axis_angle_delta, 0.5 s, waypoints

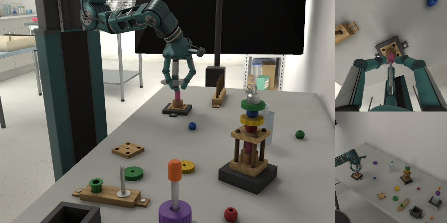R 393 131 88, -1 0 -100, -36 -93 0, 21, tips 0 -20 152, 16 9 152, -16 9 152. Base. Camera 1193 -589 372, -72 61 -33, 65 76 -1

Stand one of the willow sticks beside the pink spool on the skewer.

position: 0.7 2.3 9.0; gripper: 2.7; thumb: 0.0 -0.1 0.0; index: 0.3 0.1 0.0; middle: -0.2 0.2 0.0
base: 0.1 0.0 0.0
